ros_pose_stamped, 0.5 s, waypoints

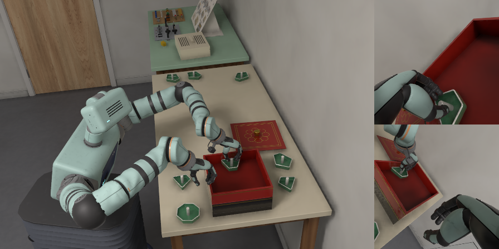R 555 -150 1038, 0 0 -100, 88 47 0, 22, tips 13 22 105, 17 57 105, 3 56 105. L 633 116 918, 0 4 -100, -93 -36 -2, 19, tips 12 -23 104, 18 -55 105, 4 -55 106. Base. Camera 723 -1070 1924, -18 80 -57, 98 16 -7
right_pose: {position: {x: 0.5551, y: -0.1496, z: 1.0380}, orientation: {x: 0.516, y: 0.857, z: 0.001, w: 0.001}}
right_gripper: {position: 0.0217}
right_thumb: {thumb_x: 0.0125, thumb_y: 0.0222, thumb_z: 0.1046}
right_index: {index_x: 0.0173, index_y: 0.0568, index_z: 0.1054}
right_middle: {middle_x: 0.0032, middle_y: 0.0562, middle_z: 0.1052}
left_pose: {position: {x: 0.6330, y: 0.1161, z: 0.9176}, orientation: {x: -0.823, y: 0.567, z: 0.011, w: 0.019}}
left_gripper: {position: 0.0194}
left_thumb: {thumb_x: 0.0124, thumb_y: -0.0232, thumb_z: 0.1044}
left_index: {index_x: 0.0178, index_y: -0.0551, index_z: 0.1054}
left_middle: {middle_x: 0.0037, middle_y: -0.0553, middle_z: 0.1057}
base: {forward: 0.0000, left: 0.0000, turn_left: 0.000}

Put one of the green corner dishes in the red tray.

right_pose: {position: {x: 0.5549, y: -0.1500, z: 1.0381}, orientation: {x: 0.516, y: 0.857, z: 0.001, w: 0.002}}
right_gripper: {position: 0.0219}
right_thumb: {thumb_x: 0.0126, thumb_y: 0.0216, thumb_z: 0.1047}
right_index: {index_x: 0.0171, index_y: 0.0564, index_z: 0.1054}
left_pose: {position: {x: 0.6246, y: 0.1692, z: 0.9567}, orientation: {x: -0.805, y: 0.593, z: 0.008, w: 0.015}}
left_gripper: {position: 0.0214}
left_thumb: {thumb_x: 0.0128, thumb_y: -0.0229, thumb_z: 0.1044}
left_index: {index_x: 0.0178, index_y: -0.0562, index_z: 0.1054}
left_middle: {middle_x: 0.0037, middle_y: -0.0563, middle_z: 0.1057}
base: {forward: -0.0001, left: -0.0003, turn_left: 0.000}
